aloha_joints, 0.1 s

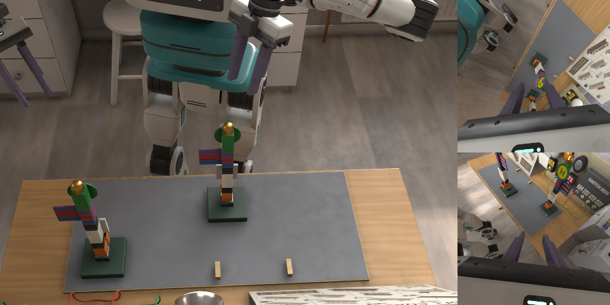R joints 90 89 -79 122 112 -68 -29, 406 -279 293, 28 50 -82, 87 -50 0, 48. L joints 109 61 -68 134 112 -98 -136, 328 192 375, 25 -15 -96, 55 84 1, 50. Torso joints 387. Base. Camera 1122 341 1148, -61 -14 -78, -23 97 1
[1.904, 1.070, -1.193, 2.342, 1.957, -1.708, -2.365, 0.39, 1.572, 1.556, -1.384, 2.121, 1.960, -1.192, -0.510, 0.38, 0.387, 0.000, 0.000, 0.000]

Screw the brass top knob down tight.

[1.931, 1.157, -1.132, 2.447, 2.009, -1.678, -2.298, 0.39, 1.572, 1.556, -1.384, 2.122, 1.958, -1.192, -0.509, 0.38, 0.387, 0.000, 0.000, 0.000]
